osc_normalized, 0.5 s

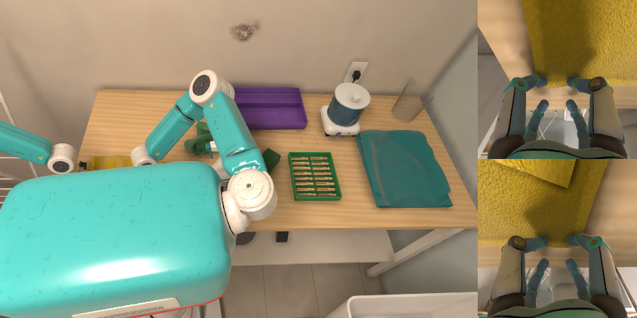R 231 -7 18, -24 4 -97, -79 -59 17, 44, tips 0 -28 122, 28 0 122, 0 29 123, -29 0 123. L 267 221 19, -25 4 -97, 56 -81 -18, 45, tips 0 28 123, 29 0 123, 0 -30 123, -30 0 123. Base. Camera -244 -152 992, 54 -15 -83, -18 -98 7

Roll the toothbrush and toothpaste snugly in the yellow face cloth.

[0.012, 0.002, 0.001, 0.000, 0.000, 0.000, 0.50, 0.000, 0.049, 0.001, -0.041, 0.000, 0.001, 0.000, -0.048, 0.000, 0.051, 0.000, -0.002, 0.009, -0.006, -0.002, -0.004, 0.012, -0.001, 0.50, 0.000, -0.055, 0.000, -0.046, 0.000, -0.002, 0.000, 0.047, 0.000, 0.059, 0.000, 0.001, 0.000, 0.000, 0.000]
